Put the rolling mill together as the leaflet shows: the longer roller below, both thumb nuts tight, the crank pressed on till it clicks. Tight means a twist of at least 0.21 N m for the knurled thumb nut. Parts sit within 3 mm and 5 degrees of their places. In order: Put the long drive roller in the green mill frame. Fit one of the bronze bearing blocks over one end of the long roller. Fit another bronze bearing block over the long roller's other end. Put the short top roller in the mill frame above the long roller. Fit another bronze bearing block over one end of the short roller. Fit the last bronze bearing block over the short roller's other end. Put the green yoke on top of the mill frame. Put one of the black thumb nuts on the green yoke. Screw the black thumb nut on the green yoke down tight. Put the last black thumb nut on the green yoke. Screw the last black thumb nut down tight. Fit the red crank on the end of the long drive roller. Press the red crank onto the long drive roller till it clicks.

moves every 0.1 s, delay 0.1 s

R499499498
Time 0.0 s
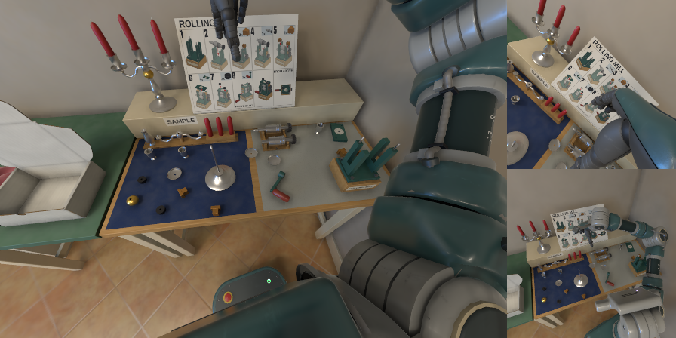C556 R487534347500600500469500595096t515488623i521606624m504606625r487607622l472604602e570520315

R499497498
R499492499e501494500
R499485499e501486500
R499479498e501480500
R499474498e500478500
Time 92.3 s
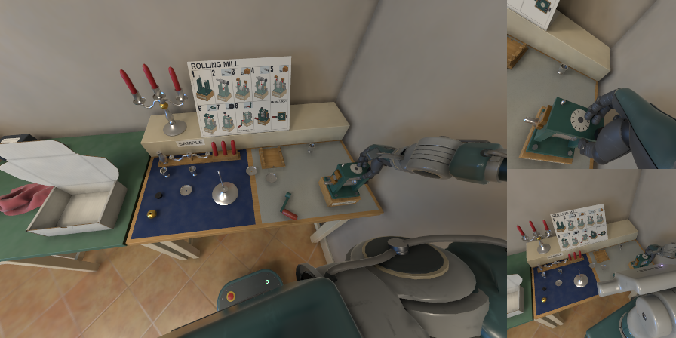C556 R593618327500600500515500599029t517525624i524569626m506570625r490540566l479539559e615519243

R533500489t497498500
R538501503m498490499
R531501513m497483497
R513501521i497492499m499491498
R492499527m499499500
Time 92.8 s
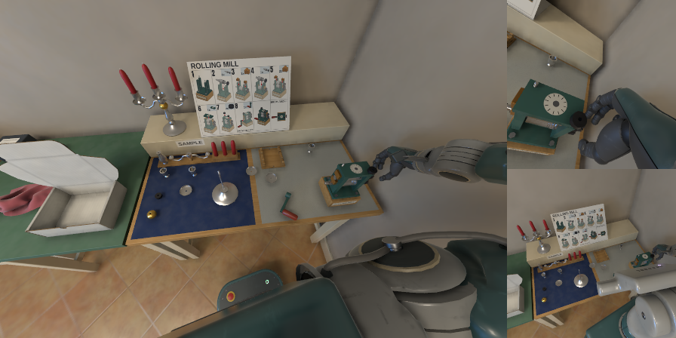C556 R606619328499600499514501599031t515524624i524571626m507568625r490540566l479539559e611512244

R475498521i500500499m500502501
R467499509i500501500m500503501
R465499494t507505500
R467499485t515509501
R478499488t517512500
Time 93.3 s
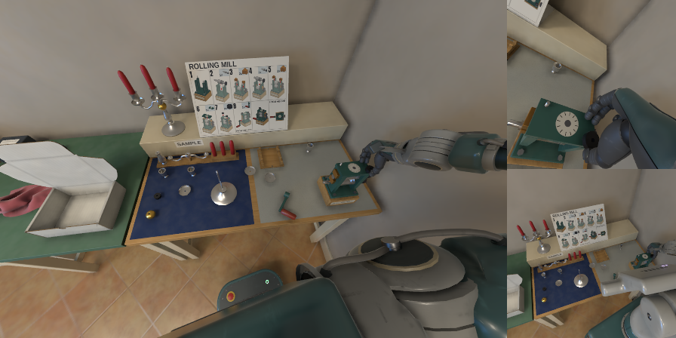C556 R594618333500600499514501599036t510519625i523570625m506570626r490540566l479539559e612517249

Rt504503500
Rt500499500
Rt497498500
hold
hold
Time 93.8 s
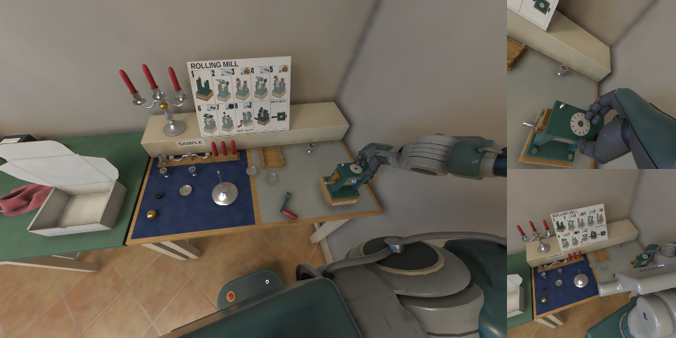C556 R591619330500600499515501599031t516524624i523570625m506570626r490540566l479539559e614518246

R499499498
hold
R499499498
hold
hold
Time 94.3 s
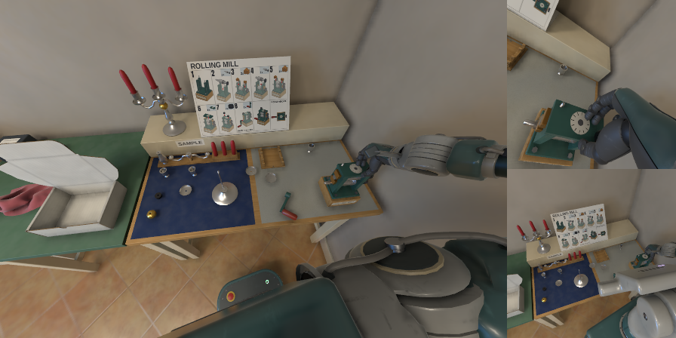C556 R591618330500600499515501599031t515524624i523570625m506570626r490540566l479539559e614518246

hold
R507499499t500499500i500501500m500501500
R514498498
R518498497
R516498497
R509498498
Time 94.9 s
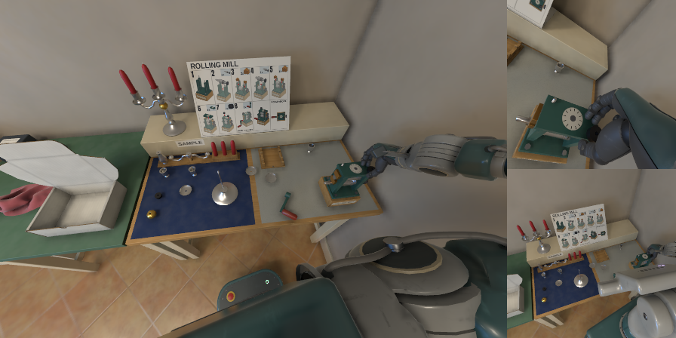C556 R596618329500600499515501599033t515523624i523571626m506571626r490540566l479539559e612515245

R503499499
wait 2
R498500500
hold
Rt500506500i500494500m500494500
R498501500t500511500i500488500m500488500
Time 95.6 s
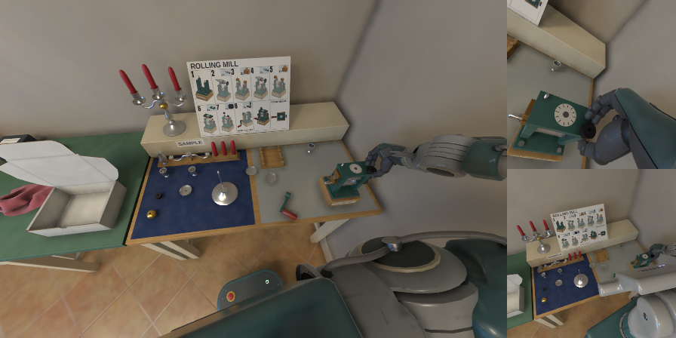C556 R599618329500600499515501599033t515523624i523571626m506571626r490540566l479539559e612514245

R498501500500500499500t500507500i500493500m500494500
Rt500508498i500497499m500497498r500500499
R499501499t502519493i499495497m500492495r500500497l500500498
Rt503530488i498489495m499486493l501500497
Rt503529487i498488495m499485493r500500497
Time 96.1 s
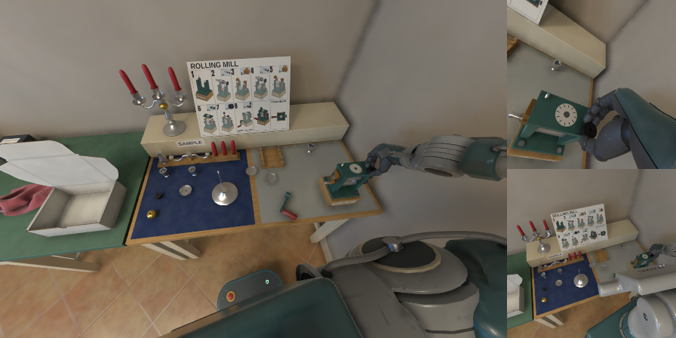C556 R599618329500600499515501599018t516530624i523563625m506565625r490540565l478539558e612514245

R499500500500502500500t502527490i498489496m499485494r500500497l501501497
R500499500500506500500t503529488i498488496m500484493r500500497
R500499500501511500500r500500497l500500498
R500500500501514500500r500500497l500500498
R500500500500516500500i499488496l500500498
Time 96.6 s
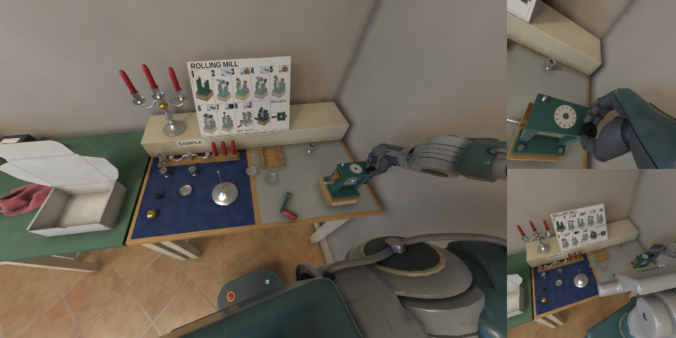C556 R599618329500600500525500597017t515531624i523562624m507565625r490540560l479540554e613517244

R500500500499517500500r500501497l500501498
R500500500500518500500t503526490i499490497m499485494l500501498
R499500499500517500500t502522492i498492498m499487495
R499500499500517500500t502525490i498491497m499486494r499501499l500501499
R500500499500517500500t502523491i498491497m499486495l500501499
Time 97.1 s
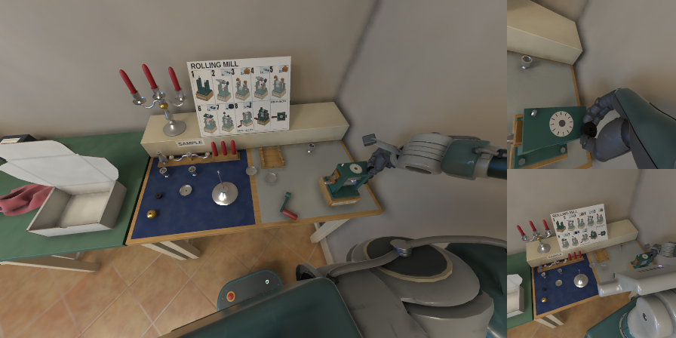C556 R599618329500600500553500585018t515531624i524562625m507565625r490541557l478541551e616522245

R500500499500517500500t502522492m499487495r499501499
R500500499500517499500t503525490i498490496m499485494r500501499
R499500499500517499500t503528489i498488496m499484493r500502499
R499500499500517500500t503529488
R500500498500513500500t502526490i499489497m499485494
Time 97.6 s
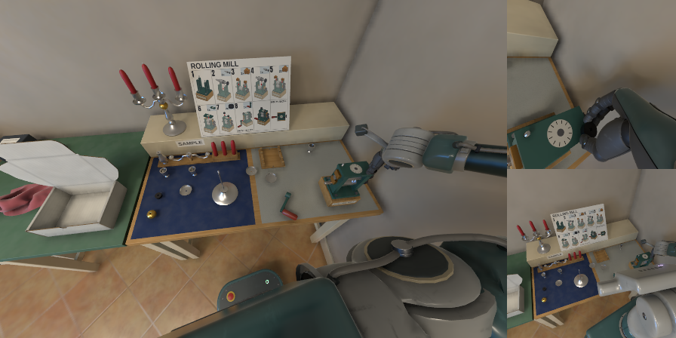C556 R599618329501600500576499565017t516531624i523562625m507565625r490543556l478542551e618528250

Rt502528489i498488496
R500500498499502500500t502529488m499484493
hold
hold
hold
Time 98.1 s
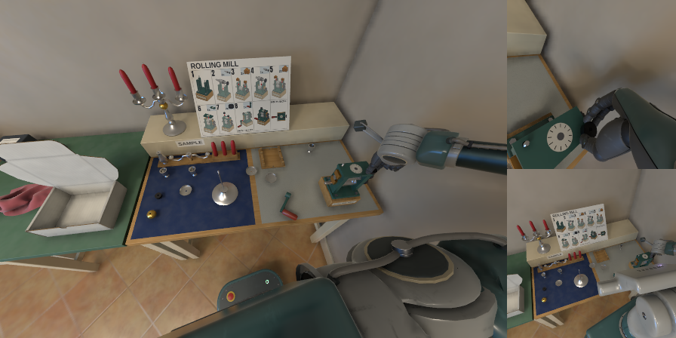C556 R599618329500600499582500558017t516531624i523562625m506565625r490543556l478542551e618530252

R500500498500506500500
R500500499500512500500
R501500499500516500500
R500500498500517500500
R500500498500517500500
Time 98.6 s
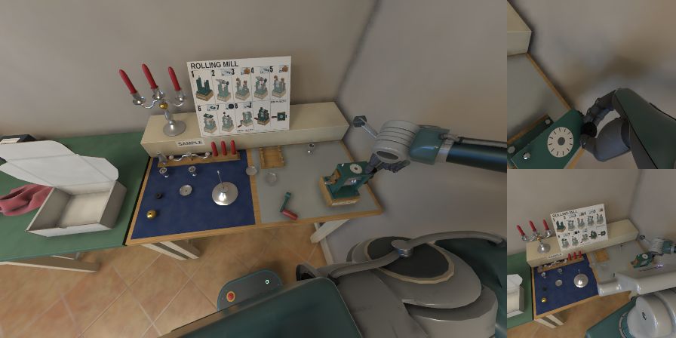C556 R599618329500600500590500543017t515531624i523562625m506565625r490543556l478542551e619533255

R500500498500517500500
R500500497500517500500
R500500497500517500500
R500500497499517500500
R500500497499518500500
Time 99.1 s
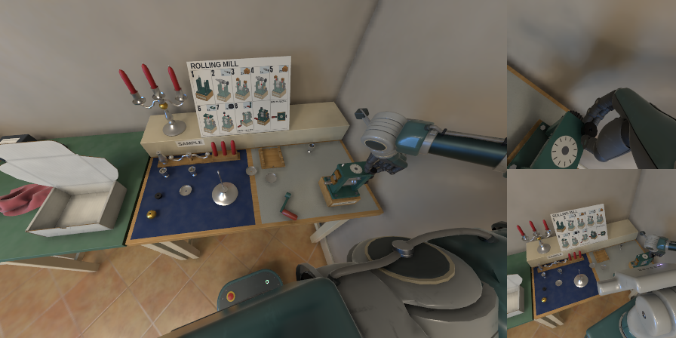C556 R599618329500600500599500514017t514531624i524562625m507566625r490543556l478542551e619539261

R500500496500518500500
R500500496500517500500t507529487m499482492
R500500496500513500500
R500500496499509500500
R499500496499506500500
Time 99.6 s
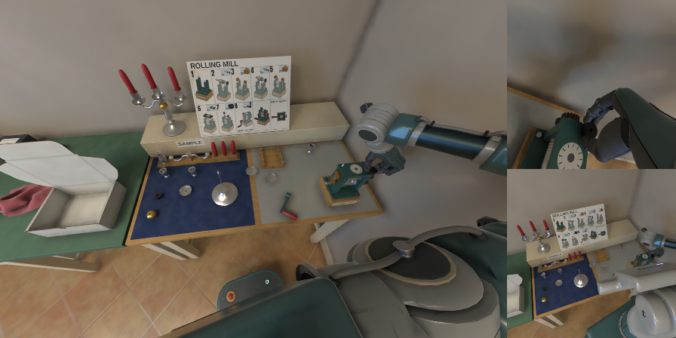C556 R599618329501600500599499488017t512531623i524561625m508566625r490543556l478542551e618545266

R499500496499506500500
R499500496500506500500t508530488i498490496
R499500496500506501500
R499500496500506501500
R499500496500507500500t510530487m497481492
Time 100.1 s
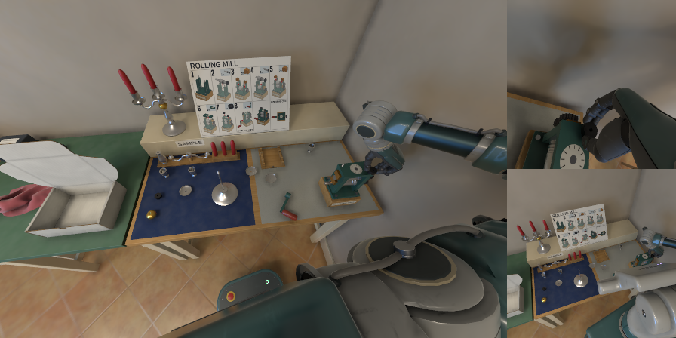C556 R599618329501600500598499478017t512531624i524561624m508566625r490543556l478542551e618547268

R499500496500507500500
R499500496499506500500
R499500496499506501500
R500500496500506501500i497489496m500484493
R500500496500504500500
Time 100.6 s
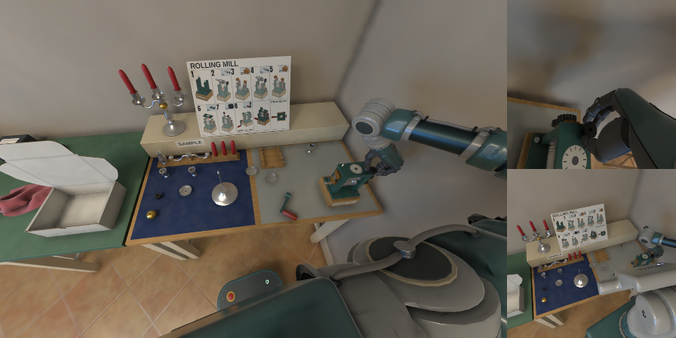C556 R599618329500600500595500467017t513531623i525561624m505565625r490543556l478542551e618549269

R499499498500500500500
hold
hold
Rt511530487
hold
Rt510527490m501485494
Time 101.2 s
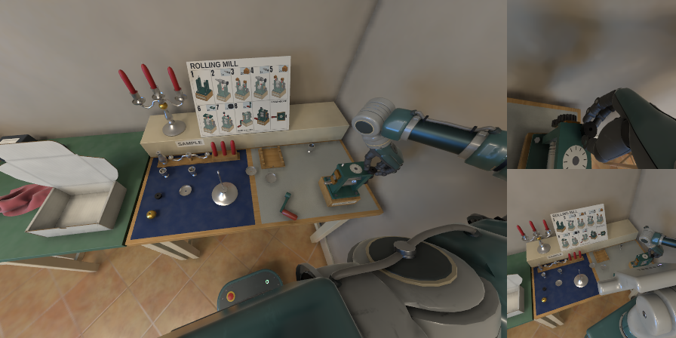C556 R599618329500600500595500468017t513531624i525561624m505565625r490543556l478542551e617549270

Rt504513497i498495499m501493498
R500498498t499500500i500501500m499500500
Rt500499500m499501500
R499498498t501499499i500502499m499501499
R499497498t501499500i500502500m500502500
R499497499t501497499i500504500m500504500
R499492499500499500500t501493500i499507500m501505500r500498504l500498504
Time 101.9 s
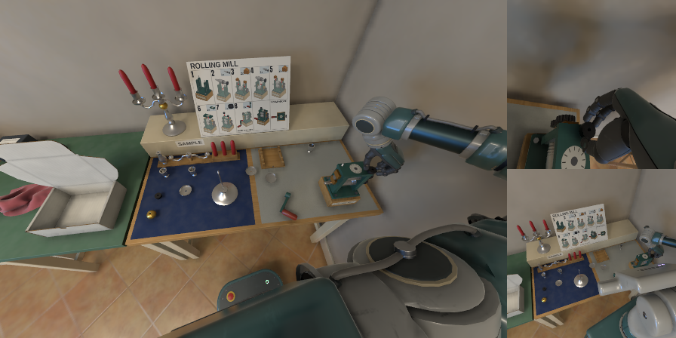C556 R599617329500600500595500467023t513528624i525565625m504567625r490543556l478542551e617549270

R498485499500496500500t502497500i499504500m502500500r500499503l500499503
R491482502500488500500t501495501i499505501m502503500r500498507l501498506
R482484505501478500500t501497501r500500504
R468491510501471500500r500500504l500500503
R455497514500468500500i500501500r500500502l500500502
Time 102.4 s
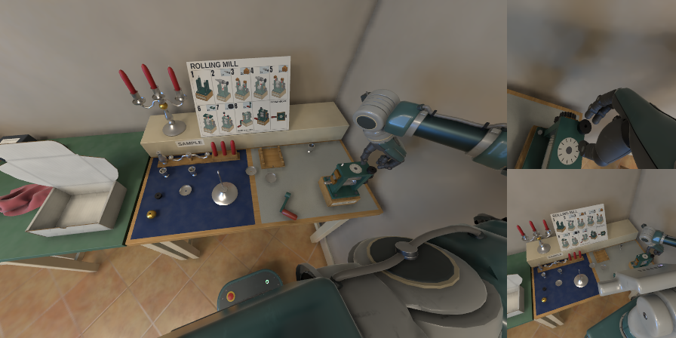C556 R595611331500600500599500489036t515521624i524572626m506572625r490541562l479539557e618547269

R444504518500467500500r500500502l500500502
R438508519500467500500
R436511518500469500500r500499501
R436512517501471500500r500499501l501500501
R437513515501472500500
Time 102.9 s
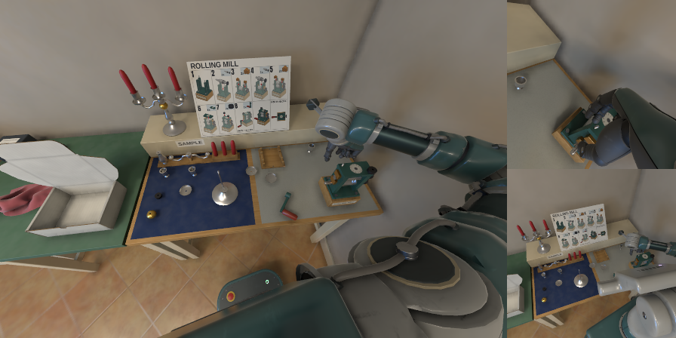C556 R565614341500600500589500545037t515520625i524573625m506573625r490541565l478540559e613562282

R437514513500473500500r500499501e473529531
R436514512500474500500e471526530
R435513511501474500500e469524528
R435514509501474500500
R436514507500474500500
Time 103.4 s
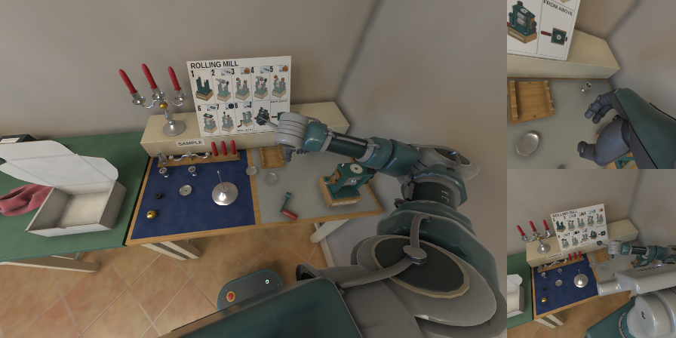C556 R532621348501600500558500582037t515520625i524573625m506573625r490540566l479539560e597578299

R435514505500475501500
R435513503500475501500
R435514501501475501500e465512517
R435514500501476501500e464510516
R435514498500476500500e463511514
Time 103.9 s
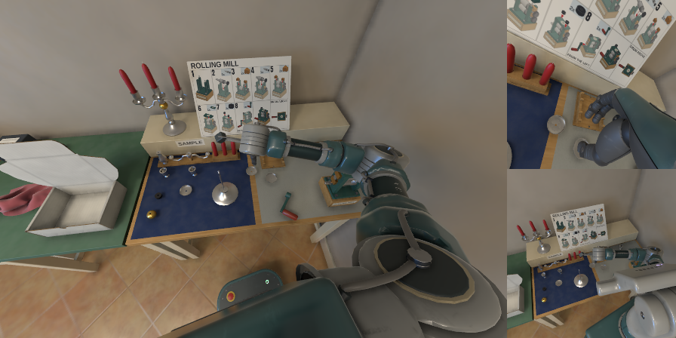C556 R498629350500600500515500599037t515520625i524573625m506573625r490540566l479540560e578588310

R436515496500476500500e462510512
R436515494500476501500e463508510
R436516492500476501500e462508508
R436517491500475501500e461507507
R436517490500475501500e460506505
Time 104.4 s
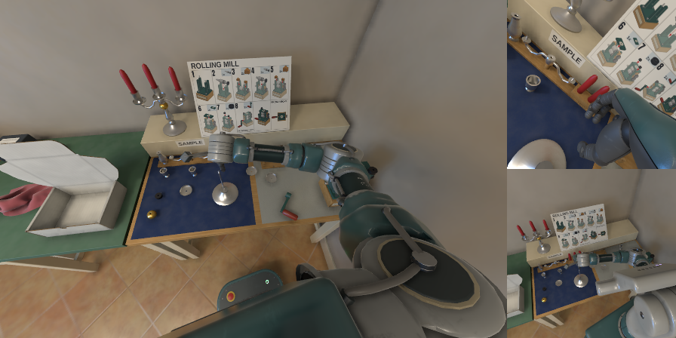C556 R465637348501600500472500596037t515520625i524573625m506573625r490540566l479540560e557593317

R437517488500476501500e459505503
R438517486500476501500e457504501
R439518484500476501500e456503499
R439518482500477501500e454502496
R439518479500477501500e452501493
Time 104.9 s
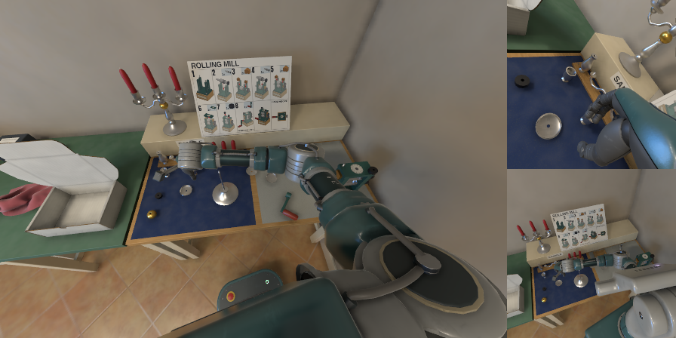C556 R432646341501600500433500574037t515520625i524573625m506573625r490540566l479540560e535595318

R440518477500478501500e451500490
R445517476500480501500
R451515476500483501500
R463512480500487500500
R475508486500491500500
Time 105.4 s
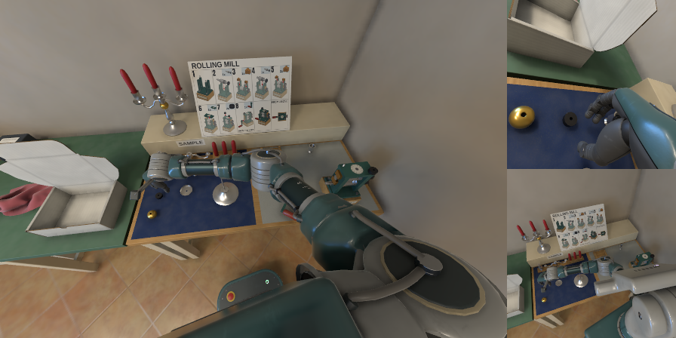C556 R404654330500600500411500545037t515520625i524573625m506573625r490540566l479540560e510595313

R487504493500495501500
hold
hold
hold
hold
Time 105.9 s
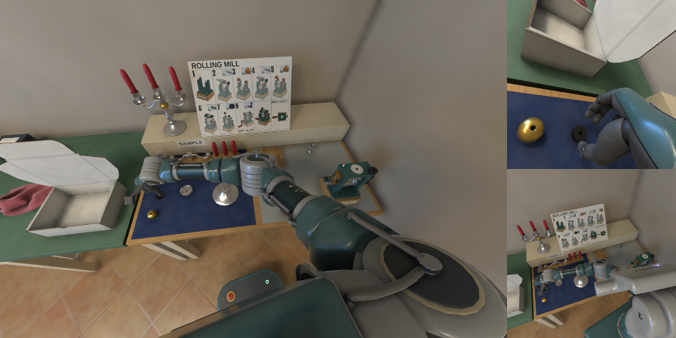C556 R399656327500600500408500539037t515520625i524573625m506573625r490540566l479540560e503595310

R500500499
R500502499
R501509498
R501515497
R501517498
R500513499500501500500t500505500i500496500m500496500
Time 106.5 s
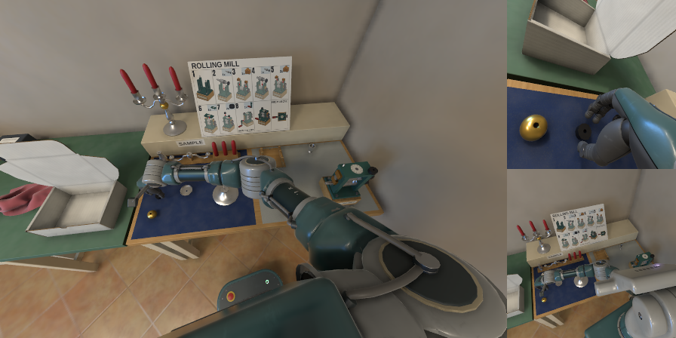C556 R399660327500600500408500540037t515520625i524573625m506573625r490540566l479540560e503597309

R500507499t500510500i500490500m500490500
Rt500504500i500498500m500498500
Ri500499500m500499500
R501500499t500500499i500496500m500496500
Rt501505499i499496499m500496499
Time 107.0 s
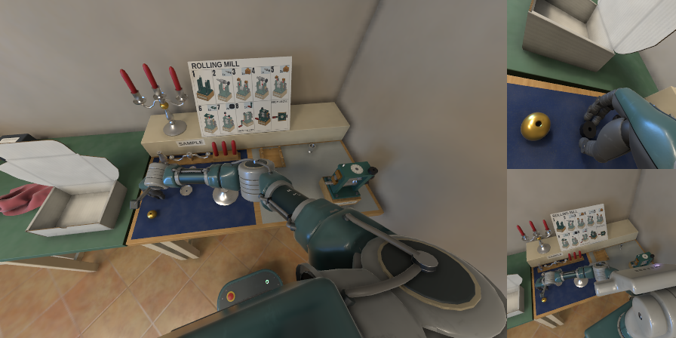C556 R399663327500600500409500540027t515526625i524568626m506568625r490540566l479540560e503598307

Rt500501500i500498500m500499500
Rt500499500i500499500m500499500
Rt500504499i500496499m500496499r500500499l500500499
Rt501510497i499493498m500493498r500500497l500500497
R501500500t501514496i499492498m500493497
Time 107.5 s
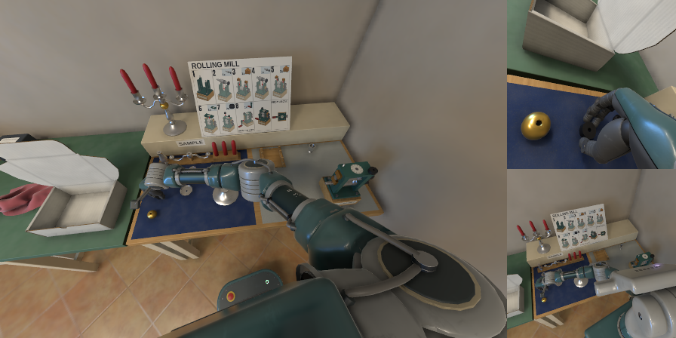C556 R399663327500600500409500540022t515527624i524564625m506564625r490540565l479540559e503598307

Rr500500497
Rt501513497r500500497l501501498
Rl501501498
R500499498r500500497l501501498
R501492499500499500500r500500497l500500498
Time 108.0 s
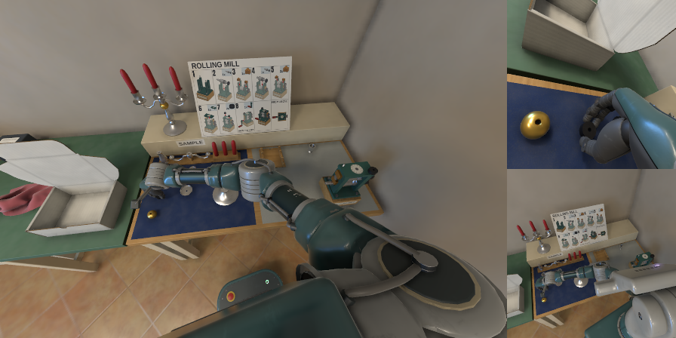C556 R399663327500600500409500540020t515528624i524563625m506563625r490540561l479540555e503598307

R503483500500497500500e505490510
R514476504500494500500r500501497l500500498
R528475507500491500500
R543476512500489500500
R553477514500488500500m500495498r499501499l500501498
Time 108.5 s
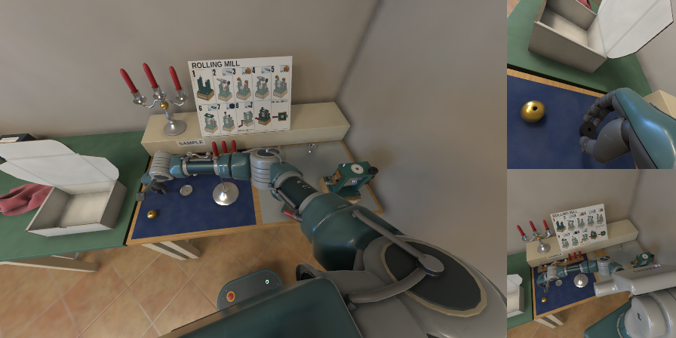C556 R407654329500600500405500531020t515528624i524563625m506563625r490541557l479541552e510594314

R559479515500488500500
R561480515499489500500e559486514
R562483513499490499500r500502499e558484510
R562484512500491499500e557486504
R562484511500491499500e556486499
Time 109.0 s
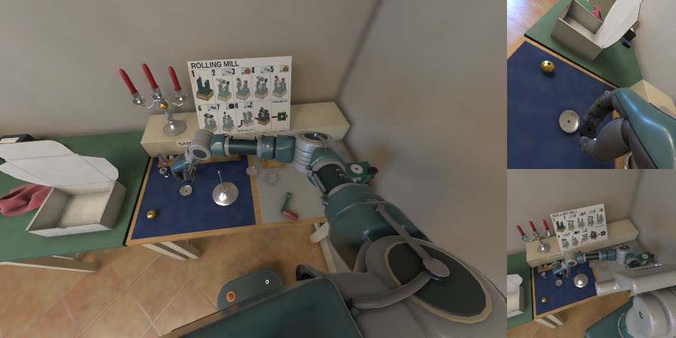C556 R441643338500600500401500511020t515528624i524563625m506563625r490543556l478542551e546586322

R562484509500491500500e555486495
R563485507499492500500e555486491
R563485505499493500500e553486487
R563484503500494499500
R563484501500494499500
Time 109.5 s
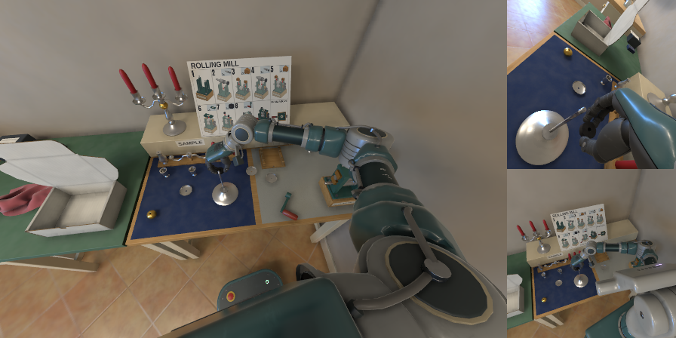C556 R470636341499600500400499498020t515528624i524563625m506563625r490543556l478542551e569581318

R563485499500495499500
R563484499499496500500
R563484497499497500500
R563483497500497500500
R562483495500498499500
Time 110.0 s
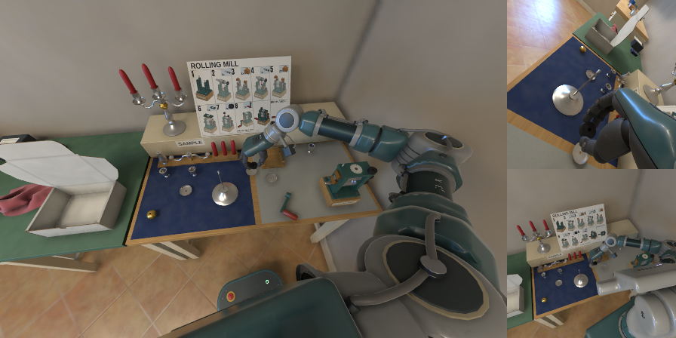C556 R503628341499600500400499491020t515528624i524563625m506563625r490543556l478542551e593573305

R562482495
R562483495
R562483495
R562484495
R562484495
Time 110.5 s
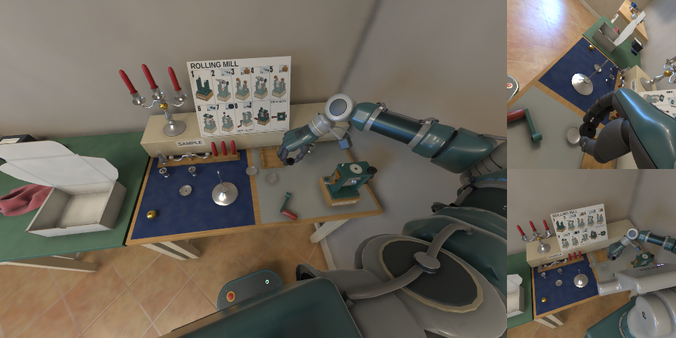C556 R536619339500600500401500489020t515528624i524563625m506563625r490543556l478542551e611561286

R562486494
R562488493
R559490494
R553493494e507490479
R541496495
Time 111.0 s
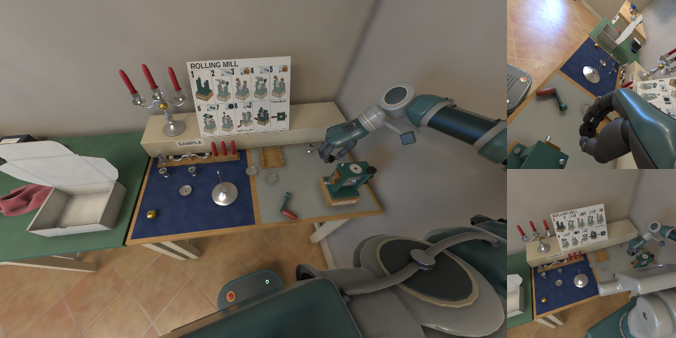C556 R567613337499600500401499490020t515528624i524563625m506563625r490543556l478542551e618550269

R527497496
R514499497500499499500
hold
hold
hold
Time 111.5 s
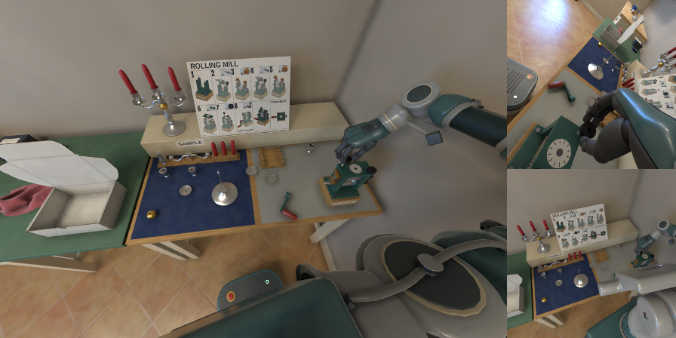C556 R578612336500600500401500489020t515528624i524563625m506563625r490543556l478542551e619548264

R499499499
hold
hold
R498499499
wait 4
R499502499499500500500
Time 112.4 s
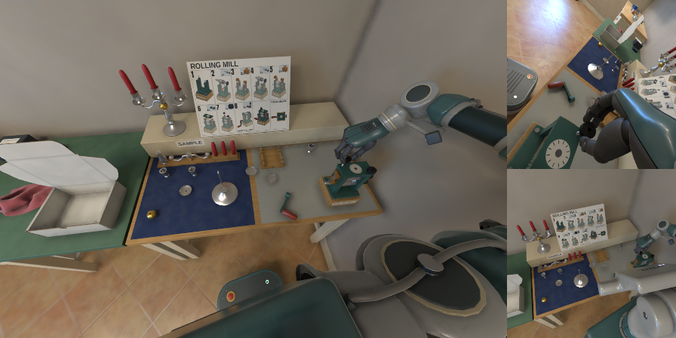C556 R578612336500600500401500489020t515528624i524563625m506563625r490543556l478542551e619548265

R499504499
R499505498498500500500
R499504498
R499504499499500499500
R499504499499500499500
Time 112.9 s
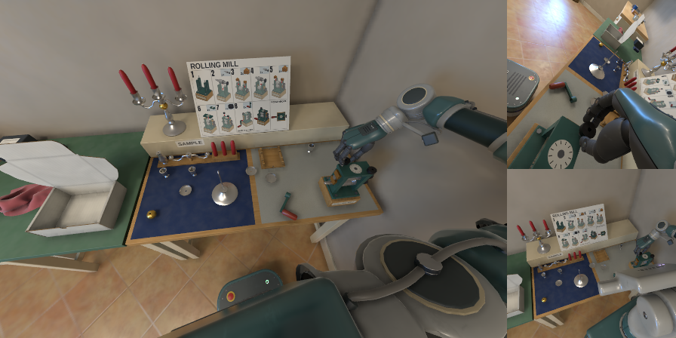C556 R577614336500600497401500489020t515528624i524563625m506563625r490543556l478542551e619549266

R499504499
R499505499t501508498i499495498m500497499
R499505499t500502500i500499500m500499500
R499504498t500499500i500501500m500501500
R499502498t500499500i500502500m500501500
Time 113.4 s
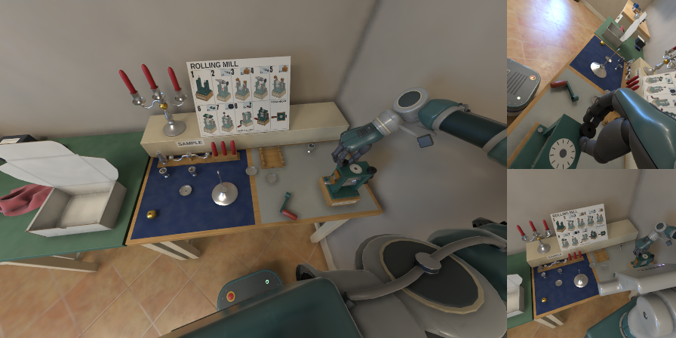C556 R577617336501600496401500489021t515527624i524564625m506563625r490543556l478542551e618550267

Rt500498500i500502500m500502500
Rt500498500i500503500m500503500
Rt500497500i500503500m500504500
Ri500503500r500500501l500500501
R501499491501500500500t500499500i500503500m500503500r500498504l500499503
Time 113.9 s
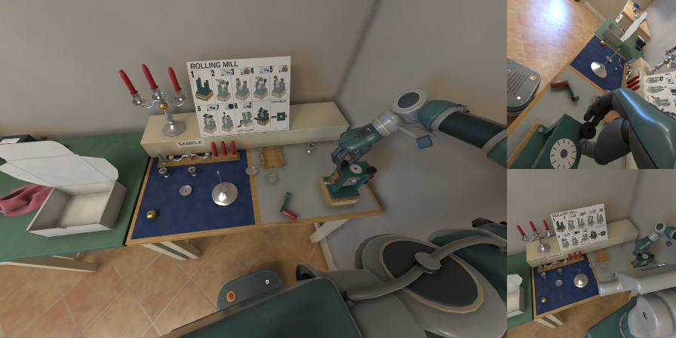C556 R577617336501600496401500489028t515524624i524567625m506567625r490543556l478542551e618550267

R504500476502500500500r500499504l501497504
R510500477503500500500i499501500r500498507l500499504
R517499496l500499502
R516499518r500500504l500500502
R507500532r500500502
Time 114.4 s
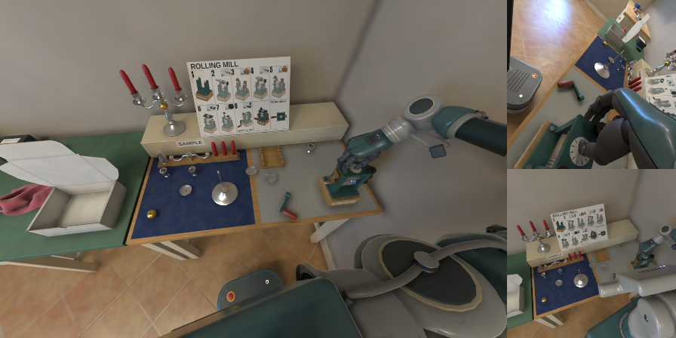C556 R583617331500600499401500488033t515523624i524570625m507573626r490540563l478540555e620546262

R494500536501501500500r500500502l501500502
R483502532m496483497
R477502518i497491499m498485497l500500502
R472500495i498491498m500497499l500500502
R477497476i500498499m500501500
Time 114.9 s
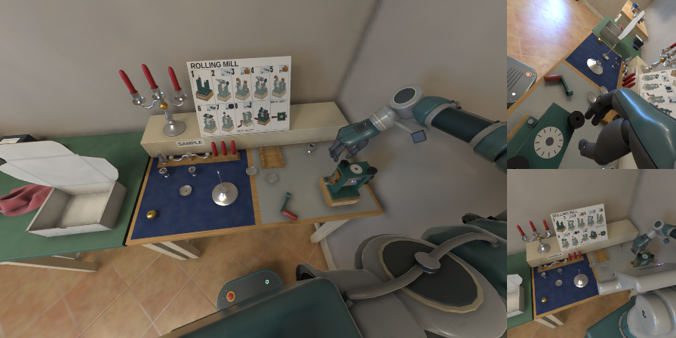C556 R576618342500600499401500488030t515523624i524570625m506567624r490540566l478539558e617552271

R490497465m500503501
R506499466i500502501m500502501
R518500471t513507501i500501501
R524499484t515513500
R526499505t505506500
